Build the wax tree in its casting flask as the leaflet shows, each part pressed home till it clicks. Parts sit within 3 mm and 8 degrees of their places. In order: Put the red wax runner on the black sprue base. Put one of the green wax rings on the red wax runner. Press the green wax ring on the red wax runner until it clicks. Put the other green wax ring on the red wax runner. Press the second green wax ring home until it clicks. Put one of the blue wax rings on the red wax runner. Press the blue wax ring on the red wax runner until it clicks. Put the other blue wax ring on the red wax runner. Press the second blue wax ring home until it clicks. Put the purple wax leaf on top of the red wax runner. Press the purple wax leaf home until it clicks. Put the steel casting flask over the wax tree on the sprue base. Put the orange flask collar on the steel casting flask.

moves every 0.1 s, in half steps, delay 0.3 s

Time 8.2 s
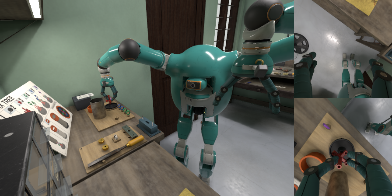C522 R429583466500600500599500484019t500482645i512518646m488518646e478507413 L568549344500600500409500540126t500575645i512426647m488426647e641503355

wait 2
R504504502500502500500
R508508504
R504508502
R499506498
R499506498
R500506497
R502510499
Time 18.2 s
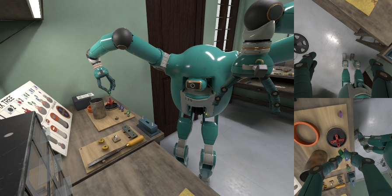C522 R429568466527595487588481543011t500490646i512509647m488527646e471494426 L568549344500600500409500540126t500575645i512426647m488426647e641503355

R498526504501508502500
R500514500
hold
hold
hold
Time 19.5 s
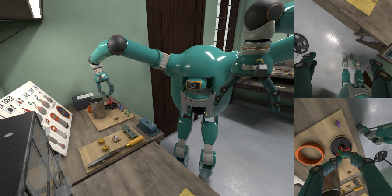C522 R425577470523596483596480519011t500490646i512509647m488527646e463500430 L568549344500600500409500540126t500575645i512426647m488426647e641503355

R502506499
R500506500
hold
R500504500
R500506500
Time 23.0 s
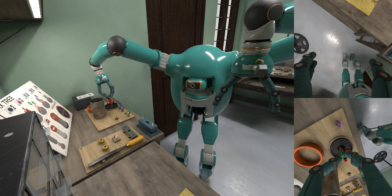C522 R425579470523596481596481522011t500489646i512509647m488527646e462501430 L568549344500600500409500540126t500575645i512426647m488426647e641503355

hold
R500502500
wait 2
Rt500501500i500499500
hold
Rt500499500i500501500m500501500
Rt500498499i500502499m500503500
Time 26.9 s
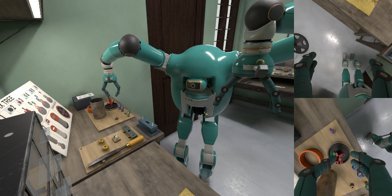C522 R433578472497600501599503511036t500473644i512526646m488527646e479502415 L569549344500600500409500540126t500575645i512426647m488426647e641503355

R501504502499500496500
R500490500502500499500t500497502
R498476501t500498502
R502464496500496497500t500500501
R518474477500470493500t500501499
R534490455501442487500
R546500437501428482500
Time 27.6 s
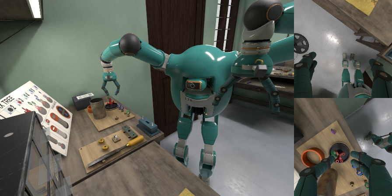C522 R433575472497600501599503512039t500471647i512526646m488527646e480501414 L568549344500600500409500540126t500575645i512426647m488426647e641503355

R554502425501424482500t500501499
R559506422501424482500e580488474
R563508420501424482500e583488479
R561510418500424483500
R560510419500424483500
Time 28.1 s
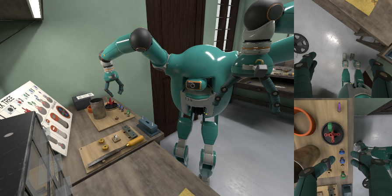C522 R444573457510599504576490564037t500472645i512526646m488527646e493497410 L568549344500600500409500540126t500575645i512426647m488426647e641503355

R556516427501428482500
R548520437501434484500
R538526450499444486500
R526530464499456488500
R513530481500474493500
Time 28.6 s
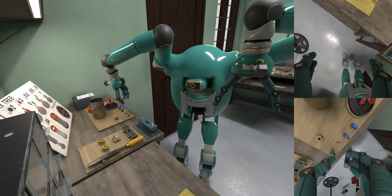C522 R460576437519597516515481597037t500473645i512526646m488527646e515496405 L568549344500600500409500540126t500575645i512426647m488426647e641503355

R505526494499490498500
R500516500
R498506501500500500500
R500500500
hold
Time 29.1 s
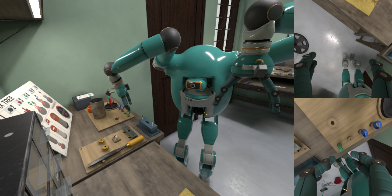C522 R465583430520596522486481597037t500473645i512526646m488527646e522500403 L568549344500600500409500540126t500575645i512426647m488426647e641503355

hold
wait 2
R496514498
R493526498499500498500
R494528499
R498522501
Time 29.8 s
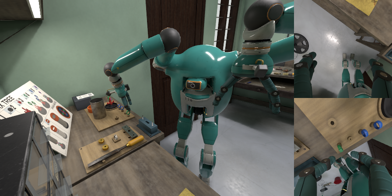C522 R465583430520596522486481597037t500473645i512526646m488527646e521500403 L568549344500600500409500540126t500575645i512426647m488426647e641503355

R500512500
R500504500
hold
hold
Rt500509500i500492500
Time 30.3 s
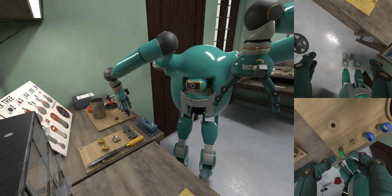C522 R464589430521595521486482597037t500473645i512526646m488527646e519503402 L568549344500600500409500540126t500575645i512426647m488426647e641503355

Rt500510502i500493502
Rt500510502i500493502
Rt500512500i500492501
Ri500490499
Ri500489498
hold
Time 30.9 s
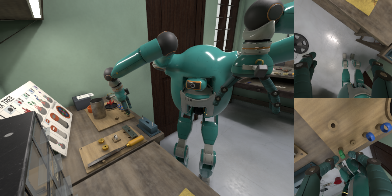C522 R464589430521595521486482597025t500481647i512520648m488527646e519503402 L568549344500600500409500540126t500575645i512426647m488426647e641503355

Rt500502499i500495499
Rt500504499i500493498
Rt500505498i500491498
Rt500506498i500489497
Rt500507497i500488496
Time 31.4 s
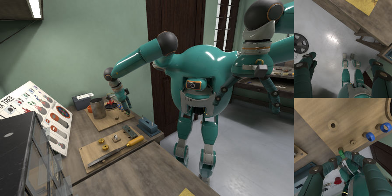C522 R464589430521595521486482597012t500489646i512511647m488527646e519503402 L568549344500600500409500540126t500575645i512426647m488426647e641503355

R500498500t500508497i500487495
R500484500t500509496i500487493
R498470501500504500500
R490456510500520500500
R477450522500536500500
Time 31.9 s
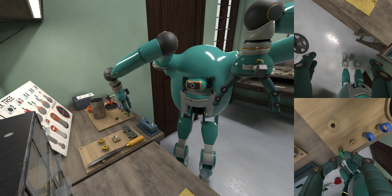C522 R464588430521595521486481597011t500490646i512509648m488527646e519503402 L568549344500600500409500540126t500575645i512426647m488426647e641503355

R459460535500554500500
R445474547500568500500e414484518
R438484558500572500500
R434488563500572500500
R436494562502570499500
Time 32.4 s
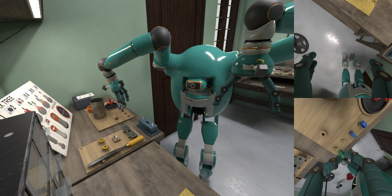C522 R458577435526596513517482597011t500490646i512509647m488527646e512498404 L568549344500600500409500540126t500575645i512426647m488426647e641503355

R436496559500570500500
R440498556501568502500
R448498551501562502500
R456498542500556500500
R465500533500550500500
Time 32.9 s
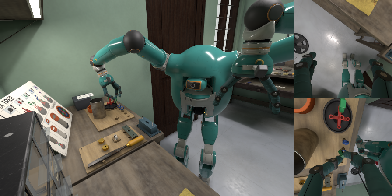C522 R441575451529595494574481564011t500490646i512509647m488527646e485498413 L568549344500600500409500540126t500575645i512426647m488426647e641503355

R477504522500538500500
R487508512501524502500
R495506504501512502500
hold
hold
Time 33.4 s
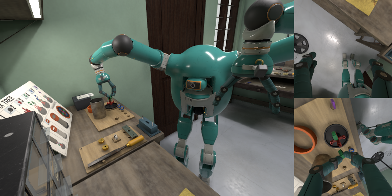C522 R431575460524595482595481525011t500490646i512509647m488527646e471501421 L568549344500600500409500540126t500575645i512426647m488426647e641503355

hold
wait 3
R500504503505494496500
R502506506512488493500
R502506506514488492500
R501506504511492495500
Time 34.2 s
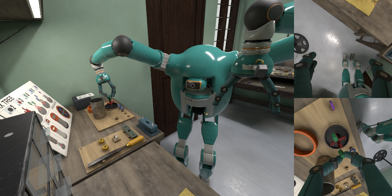C522 R431576461523596482596481522011t500490646i512509647m488527646e470502422 L568549344500600500409500540126t500575645i512426647m488426647e641503355

R501506502506496495500
R502506499
R503506498
R503506498
R500504500
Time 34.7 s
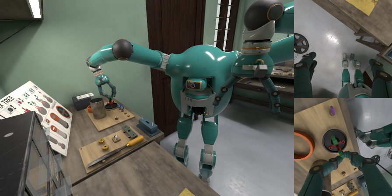C522 R431578462529595493592473527010t500490646i512509647m488527646e470506420 L568549344500600500409500540126t500575645i512426647m488426647e641503355

R498504501
R498504501
R500504500
Rt500501500i500498500
Ri500497499
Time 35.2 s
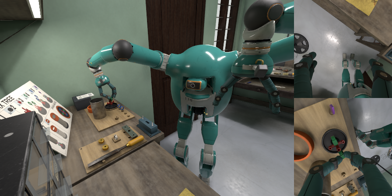C522 R431579462529595493592473527010t500491645i512509647m488527646e470507419 L568549344500600500409500540126t500575645i512426647m488426647e641503355

Ri500496499
Ri500493498
Ri500494498
Rt500501500i500498500
Rt500499500i500501500m500501500
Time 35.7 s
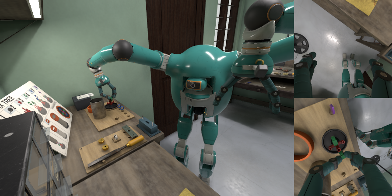C522 R431579462529595493592473527012t500490646i512510647m488527646e470507419 L568549344500600500409500540126t500575645i512426647m488426647e641503355

Rt500498500i500503500m500503500
R500502500t500496500i500504500m500504500
R500500500t500495500i500505500m500505500
R500496500t500484499i500515499m500511500
R500490500i500513499m500508500
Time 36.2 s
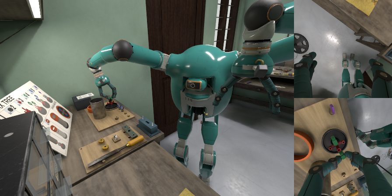C522 R431579462529595493592473527015t500488646i512512648m488528646e470507419 L568549344500600500409500540126t500575645i512426647m488426647e641503355

R502486499500500503500i500510499m500504500
R508486501501504509500t500496500m500498500
R518486504505510516500m500495500
R531490505510516530500m500493500
R539496506513520538500m500493500
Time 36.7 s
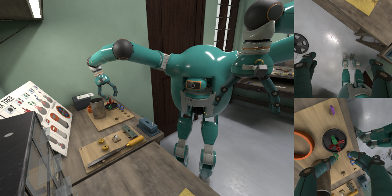C522 R431577462528596493593475527042t500473645i512526647m488537646e471506419 L568549344500600500409500540126t500575645i512426647m488426647e641503355

R532500506511516529500m500493500
R518500504507510517500
R507500502
R501500502501500502500m500499500
hold
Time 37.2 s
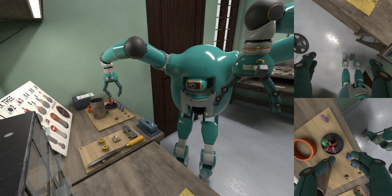C522 R439576463502600499599498512038t500472645i512527647m488528647e485505410 L569549344500600500409500540126t500575645i512426647m488426647e641503355

hold
hold
R499490498t500491500i500508500m500509500
R496480495t500483500i500517500m500517500
R489474485t500476500i500524500m500524500
R482472476t500477500i500524500m500523500
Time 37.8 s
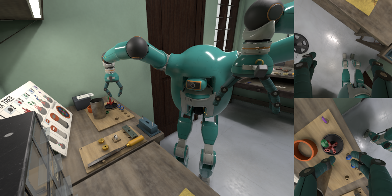C522 R439575464500600500599500512037t500472645i512527647m488527647e488505408 L568549344500600500409500540126t500575645i512426647m488426647e641503355

R474474464m500516500
R466478453500502500500
R463484446e504498499
R460488445
R461492447
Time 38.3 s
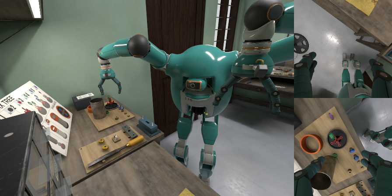C522 R434568457500600500599500511093t500444646i512555647m488554647e490503408 L568549344500600500409500540126t500575645i512426647m488426647e641503355

R466496453500502500500
R469496458
R474498464
R478500469
R482500476
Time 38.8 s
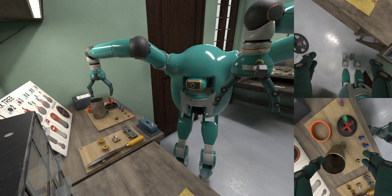C522 R424566443500600501600499510096t500443646i512556647m488556647e490505407 L568549344500600500409500540126t500575645i512426647m488426647e641502355

R488504484
R494508492
hold
R500502500
hold
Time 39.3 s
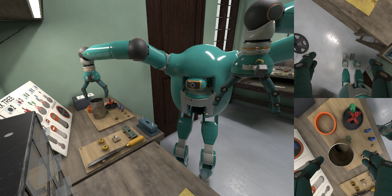C522 R419566437500600500600500510096t500443646i512556647m488556647e488507408 L568549344500600500409500540126t500575645i512426647m488426647e641502355

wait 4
R498512501500502500500t500510500i500492500m500493500
R497526500t500514500i500489500m500489500
R497532500i500489500m500489500
R499530498498500501500i500489500m500489500
R503528500t500492500i500488500m500489500
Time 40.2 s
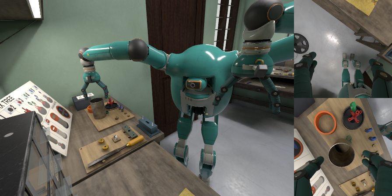C522 R419568437500600500600500509094t500444646i512556647m488555647e488508407 L568549344500600500409500540126t500575645i512426647m488426647e641502355

R503522500t500492500i500500499m500500499
R500512500t500501500i500499500m500498500
Rt500513499i500494499m500494499
Rt500522498i500484498m500484498
Rt500518498
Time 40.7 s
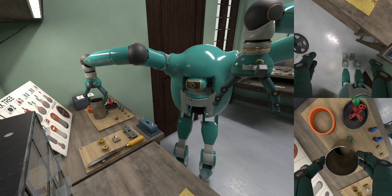C522 R419575437500600500600500509075t500449646i512540647m488541647e487512406 L568549344500600500409500540126t500575645i512426647m488426647e641502355

Rt500519498i500484498m500483498
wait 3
R502486496
R505476489
R516478471
R526488454
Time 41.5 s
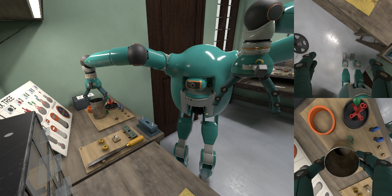C522 R419576437500600500600500509068t500454645i512539646m488540646e487512406 L568549344500600500409500540126t500575645i512426647m488426647e641502355

R530496446
R530498446502498499500
R526504454
R520508463
R510514480
